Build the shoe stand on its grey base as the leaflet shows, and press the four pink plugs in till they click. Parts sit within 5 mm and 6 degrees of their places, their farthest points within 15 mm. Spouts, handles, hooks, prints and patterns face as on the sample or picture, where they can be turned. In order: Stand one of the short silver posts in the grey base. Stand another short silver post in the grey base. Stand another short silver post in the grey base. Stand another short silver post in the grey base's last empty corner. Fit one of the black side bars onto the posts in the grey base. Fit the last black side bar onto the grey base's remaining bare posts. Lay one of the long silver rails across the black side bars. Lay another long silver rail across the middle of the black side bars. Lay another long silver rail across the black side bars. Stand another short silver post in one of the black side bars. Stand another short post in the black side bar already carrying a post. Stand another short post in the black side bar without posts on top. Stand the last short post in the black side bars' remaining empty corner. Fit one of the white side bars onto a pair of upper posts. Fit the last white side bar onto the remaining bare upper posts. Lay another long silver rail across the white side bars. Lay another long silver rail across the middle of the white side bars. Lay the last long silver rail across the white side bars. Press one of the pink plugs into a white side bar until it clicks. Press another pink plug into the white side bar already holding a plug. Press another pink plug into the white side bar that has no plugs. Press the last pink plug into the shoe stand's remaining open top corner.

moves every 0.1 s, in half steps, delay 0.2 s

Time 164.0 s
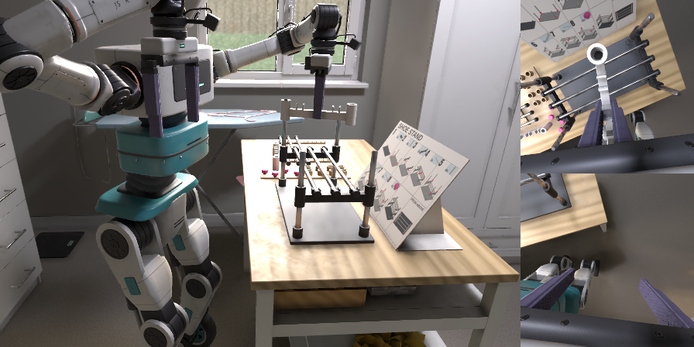C522 R457552439500600500466500406128e406513392 L543563511499600501481500402015e526512578

L524512395497478499500
L524516401497480499500
L519516421499484498500
L514514445498488496500
L510508472
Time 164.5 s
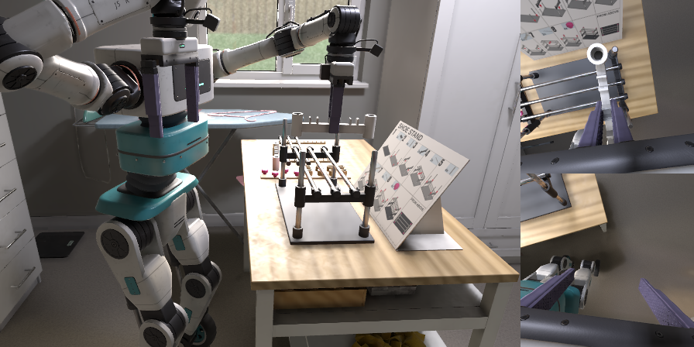C522 R457552439500600500466500406128e406513392 L549566482499600501502501400015e520514547

L506504493
hold
hold
L503514501
L507526501499500503500
